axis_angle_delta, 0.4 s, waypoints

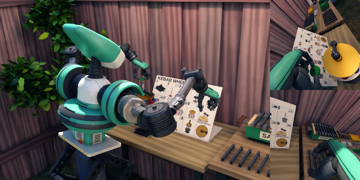R 390 -392 302, 5 16 -99, 94 -34 -1, 34, tips 15 22 124, 24 71 126, 6 71 126, -10 40 66, -22 39 59. L 460 114 309, 0 0 -100, -47 88 0, 15, tips 17 -26 107, 17 -66 108, 6 -45 63, -10 -43 56, -22 -42 51. Base. Camera -680 -1113 888, 62 70 -36, 74 -67 -5

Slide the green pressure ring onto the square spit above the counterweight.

right position: 0.0 0.0 -0.1; gripper: 3.4; thumb: 0.0 0.1 0.0; ring: 0.0 0.0 -0.1; little: 0.1 0.1 -0.1
left position: -4.8 -5.8 1.1; rotation: -0.06 0.01 -1.00 5.4; gripper: 0.0; thumb: 0.0 -0.5 -0.3; index: 0.1 0.6 -0.3; middle: 0.0 0.0 0.0; ring: 0.0 0.1 0.0; little: 0.0 0.0 0.0
base: 0.0 0.0 0.0
